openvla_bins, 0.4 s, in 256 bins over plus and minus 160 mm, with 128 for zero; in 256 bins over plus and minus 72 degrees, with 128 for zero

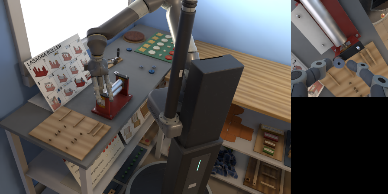R -242 -47 1391, -9 77 63, 40 61 -69, 30, tips 0 -28 176, 30 124 157, 0 26 178, -30 125 157. Base. Camera 1870, 8 -78 -62

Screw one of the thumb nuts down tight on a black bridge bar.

128 129 129 134 67 80 51 128 128 128 128 128 128 128 128 128 128 128 128 128 128 128
